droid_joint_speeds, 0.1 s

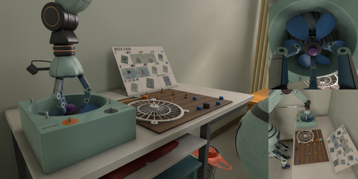R joints -30 45 87 -5 44 86, 481 289 88, 0 -1 -100, 61 -79 1, 57, tips 0 -37 147, 32 18 147, -31 18 147. Torso joints 305. Base. Camera -65 481 255, 75 -62 -22, -64 -77 -2

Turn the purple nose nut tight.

[0.00, 0.00, 0.00, 0.00, 0.00, 0.00, 0.57, 0.000, 0.000, 0.000, 0.000, 0.000, 0.000, 0.000, 0.000, 0.000, 0.000, 0.000, 0.000, 0.00]
